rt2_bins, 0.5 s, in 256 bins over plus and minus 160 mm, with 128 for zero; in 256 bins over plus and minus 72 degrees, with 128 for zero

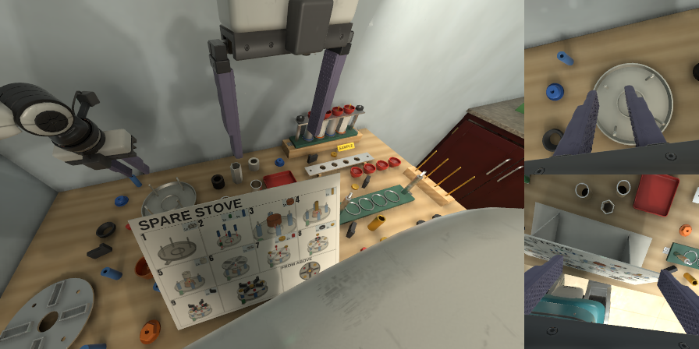R 342 -149 1198, 0 0 -100, 0 -100 0, 128. L 605 162 993, 37 -7 -93, -19 -98 0, 36. Base. Head -24 49. Camera 141 -32 1368, 60 -27 -75, -41 -91 0

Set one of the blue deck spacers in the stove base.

0 128 128 128 128 128 128 0 199 171 104 127 127 134 183 128 128 128 128 128
